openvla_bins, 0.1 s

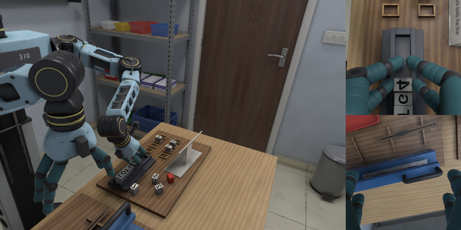R -189 134 468, -6 89 46, 66 -31 68, 112, tips 19 -66 131, 19 66 131, -19 66 131, -19 -66 131. L -139 161 881, 19 58 79, 88 25 -40, 1, tips 19 11 128, 19 -7 127, -19 -19 130, -19 18 130. Base. Camera 623, 5 -89 -46

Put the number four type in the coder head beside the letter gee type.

128 128 128 128 128 128 255 128 128 128 128 128 128 128 128 128 128 128 128 128 129 128 128 128 128 2 128 128 128 128 128 128 128 128 128 128 128 128 128 128 128
